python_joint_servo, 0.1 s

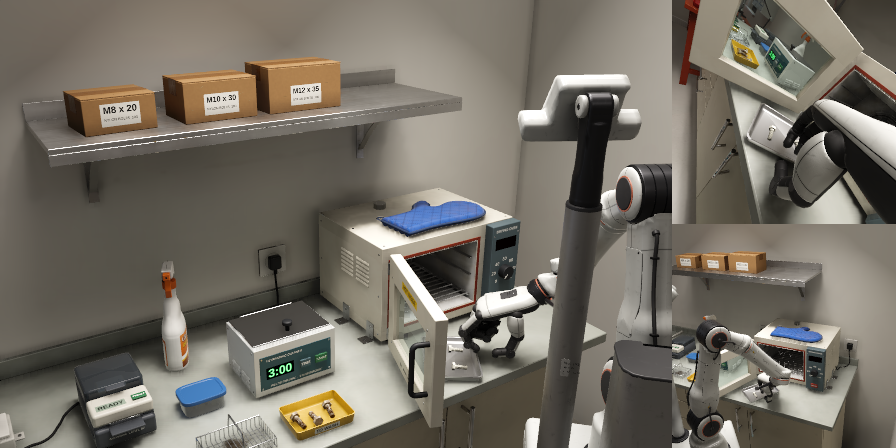R joints -16 7 133 -97 -62 69, 389 282 33, -1 19 -98, -7 98 19, 14, tips 24 41 155, 25 92 157, 9 61 105, -14 57 94, -30 56 85. Torso joints 513. Camera -1057 289 906, 91 23 -35, 24 -97 -1
arm.servo_j([-0.276, 0.114, 2.322, -1.687, -1.074, 1.208])
arm.gripper.move(0.014)
arm.move_thumb(0.024, 0.041, 0.155)
arm.move_index(0.025, 0.092, 0.157)
arm.move_middle(0.009, 0.061, 0.105)
arm.move_ring(-0.014, 0.057, 0.094)
arm.move_little(-0.030, 0.056, 0.085)
torso.move(0.513)

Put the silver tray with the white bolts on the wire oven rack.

arm.servo_j([-0.275, 0.118, 2.317, -1.686, -1.080, 1.211])
arm.move_middle(0.009, 0.062, 0.106)
arm.move_little(-0.030, 0.055, 0.085)
